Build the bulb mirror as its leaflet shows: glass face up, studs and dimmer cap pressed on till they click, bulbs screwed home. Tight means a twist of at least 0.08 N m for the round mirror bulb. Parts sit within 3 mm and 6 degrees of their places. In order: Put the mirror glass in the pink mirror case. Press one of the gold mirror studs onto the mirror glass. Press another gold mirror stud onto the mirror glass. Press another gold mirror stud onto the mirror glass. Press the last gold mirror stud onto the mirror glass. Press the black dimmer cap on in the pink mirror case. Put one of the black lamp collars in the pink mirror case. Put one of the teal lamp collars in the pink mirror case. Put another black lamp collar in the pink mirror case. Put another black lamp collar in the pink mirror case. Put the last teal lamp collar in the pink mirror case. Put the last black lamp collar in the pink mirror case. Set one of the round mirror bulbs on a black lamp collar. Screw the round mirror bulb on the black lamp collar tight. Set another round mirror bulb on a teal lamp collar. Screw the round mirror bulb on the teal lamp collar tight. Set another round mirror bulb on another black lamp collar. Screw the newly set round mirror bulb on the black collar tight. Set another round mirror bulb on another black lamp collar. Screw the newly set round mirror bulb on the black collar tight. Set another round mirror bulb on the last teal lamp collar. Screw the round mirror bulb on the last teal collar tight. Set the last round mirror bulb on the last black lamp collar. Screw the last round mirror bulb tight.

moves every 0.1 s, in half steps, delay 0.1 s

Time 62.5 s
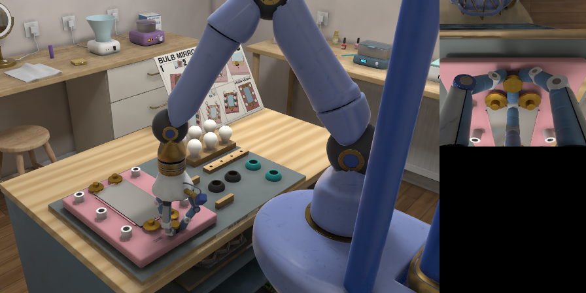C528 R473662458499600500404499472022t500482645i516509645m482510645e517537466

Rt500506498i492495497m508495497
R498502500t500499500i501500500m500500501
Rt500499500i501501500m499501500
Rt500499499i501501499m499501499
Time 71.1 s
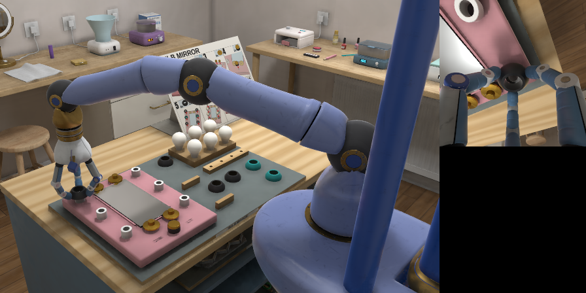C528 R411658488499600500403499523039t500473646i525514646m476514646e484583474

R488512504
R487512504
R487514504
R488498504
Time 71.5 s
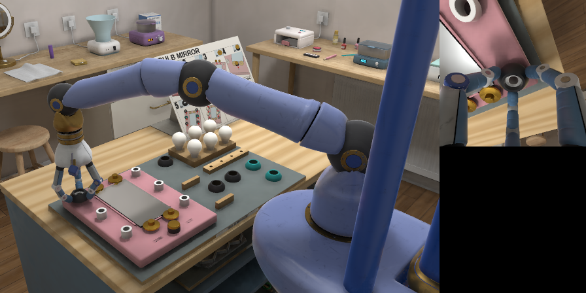C528 R411661488499600500403499523039t500472646i525514646m476514646e484584474

hold
hold
hold
hold
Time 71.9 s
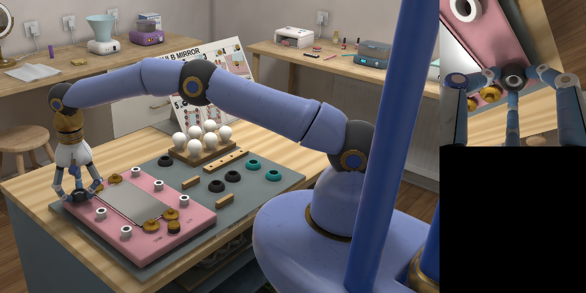C528 R411660488499600500403499523040t500473646i525514646m477514646e484583474

hold
R486502502
hold
R485504505
Ri478487490m519488491
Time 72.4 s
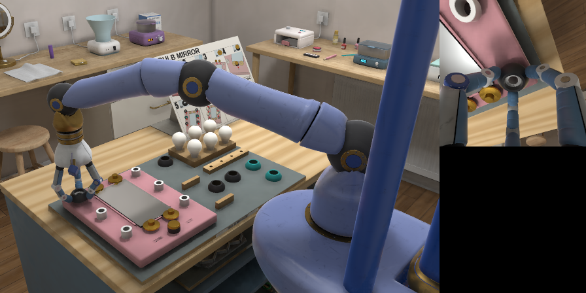C528 R411660488499600501403499523040t500473646i525514646m477514646e484583474

hold
R488502504
R488504504
R487508504
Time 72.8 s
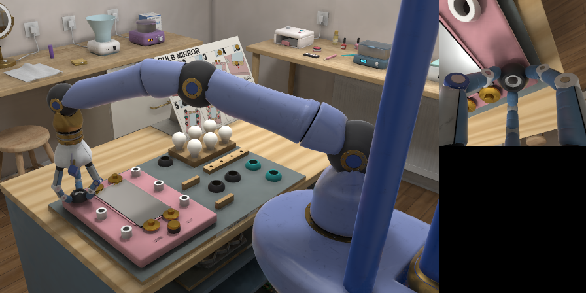C528 R411660488499600500403499523039t500473646i525514646m476513646e484584474

R487512504
R487514504
R488512504
hold
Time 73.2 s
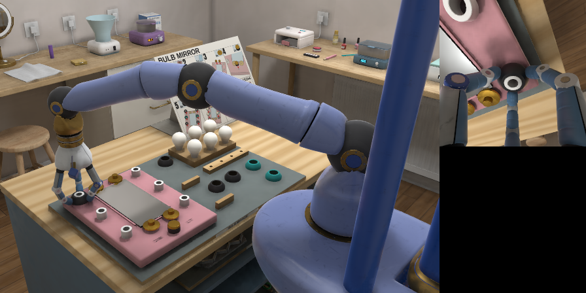C528 R411662488499600500403499523039t500472646i525514646m476513646e484585474

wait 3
R488504502
R488504500
hold
hold
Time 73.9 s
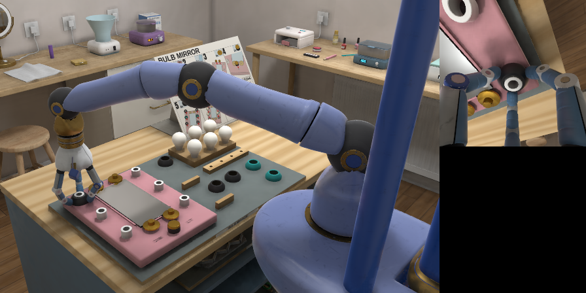C528 R411662488499600500403499523039t500473646i524515646m476513646e484584474

R486506502t501513495i484489492m517491493
R486508502t500505499i493495498m507497498
Rt500499500i500501500m500501500
Rt500499500i501501500m499501500
Rt500498500i502501500m499501500
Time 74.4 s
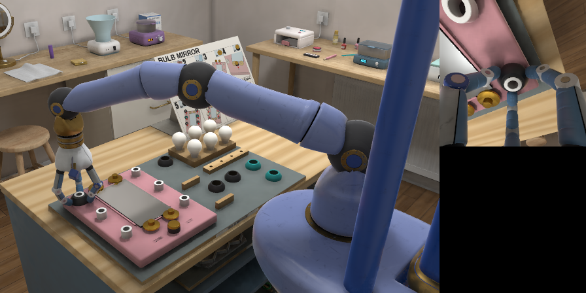C528 R411662488499600501403499523041t500472646i525515646m475513646e484585474

R488504504t500498500i502501500m498501500
R488488504t500495500i505502500m495503500
R491468506t500493500i506503500m494504500
R517460517t500495500i504502500m496503500
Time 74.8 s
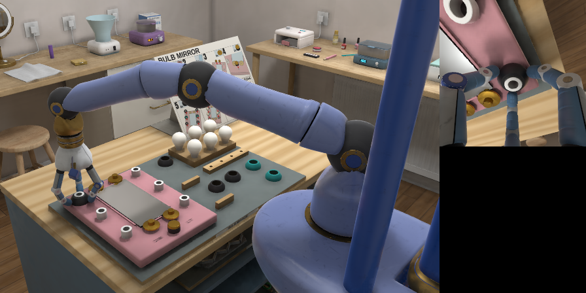C528 R411660488499600500403499523049t500468646i528517646m471516646e485582474

R548466533498500498500i502501501
R572478543
R585488547
R589494548
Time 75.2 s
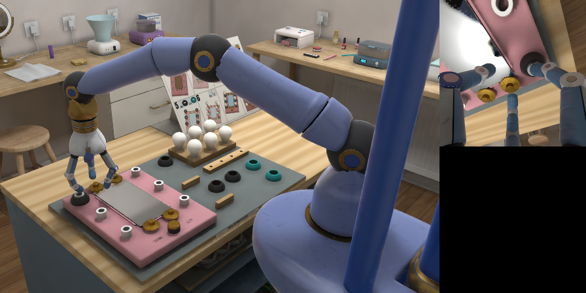C528 R424654495499600500403499523056t500464646i531518647m469518646e495564479

R589498548
R587502549
R589502548
R589502550
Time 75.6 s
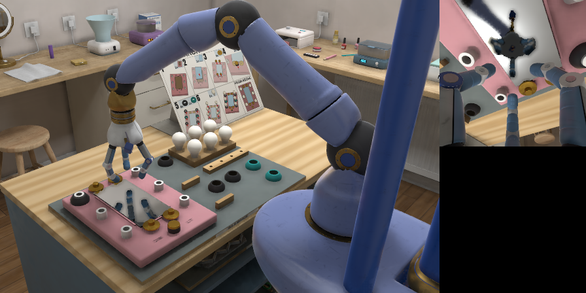C528 R442653504499600500403499523056t500464646i531518647m469518646e504554483

R587502551
R587502549
R589502548
R589500548
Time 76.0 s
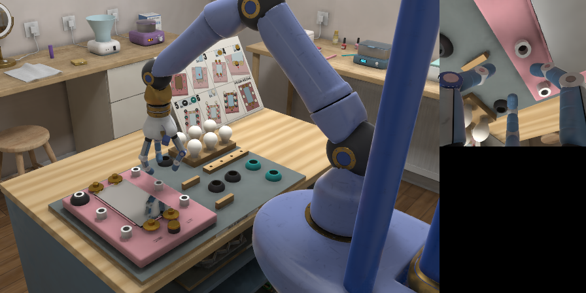C528 R465653515499600500403499523056t500464646i531518647m469518646e519544487

R587500549
R587502551
R589502550
R589502550
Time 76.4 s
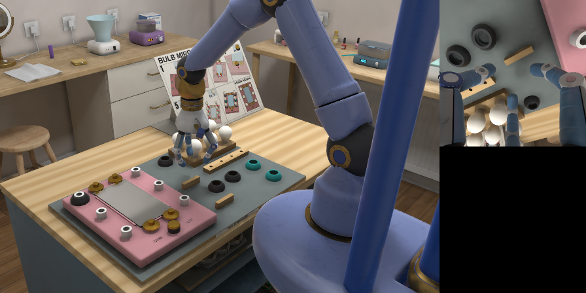C528 R483653524499600500403499523056t500464646i531518647m469518646e527541490

R589502548
R587504549
R587508549
R583516549
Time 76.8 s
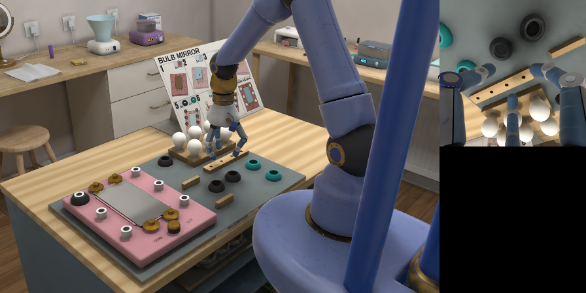C528 R506653536500600500403500523056t500464646i531518647m469518646e539538494

R578524544
R563532536
R545538527
R523538517
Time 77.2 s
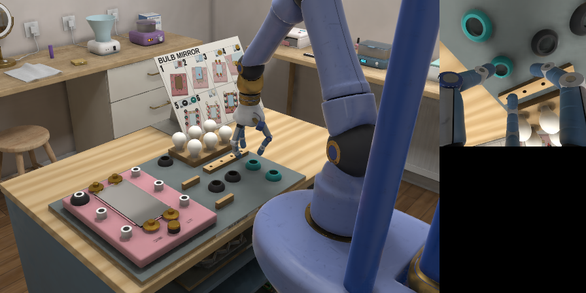C528 R522659544500600500403500523056t500464646i531518647m469518646e544541500

R508534509
R501520506
R499508504
hold
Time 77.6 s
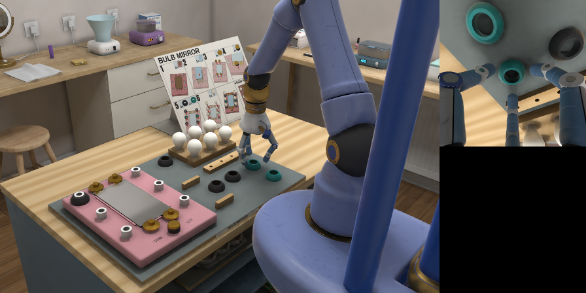C528 R525664545500600500403500523056t500464646i531518647m469518646e543543502

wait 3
R497502505
hold
R497502505
hold
hold
R499520504t500502501i497498500m502499501
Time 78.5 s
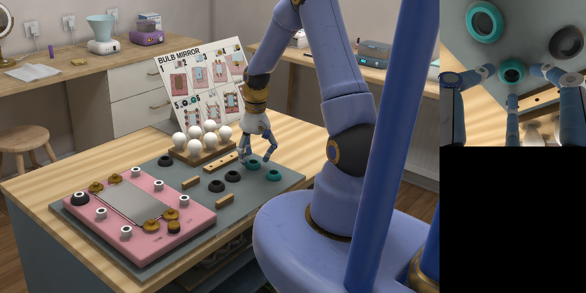C528 R524664546500600500403500523056t500464646i531518647m469518646e543543502

R499536506t500504501i495497500m504498501
R499532506t500504500m504498500
R499520504t500506500i495497500m505497500
Rt500506500i495497500m505497500
